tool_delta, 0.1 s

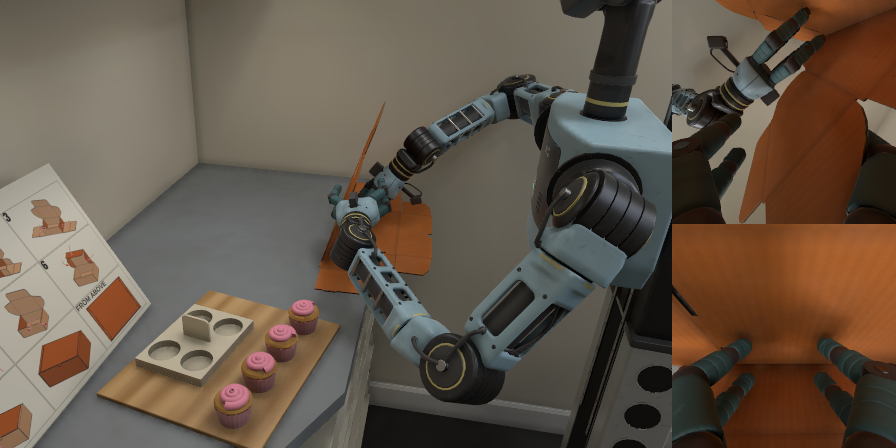R 81 575 1226, -59 80 9, -15 0 -99, 58, tips 18 -36 131, 19 38 131, -19 37 131, -19 -37 131. L 68 468 1084, 10 -4 99, -96 24 11, 82, tips 18 52 131, 19 -47 132, -19 -46 132, -19 47 132. Base. Camera 1463, 1 45 89, 100 -3 0

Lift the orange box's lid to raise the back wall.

R503500507501500501499t501502500i500503501m500500500r500501500 L483532504494499477493t500496501i500504500m500504500r500496500 B500500500
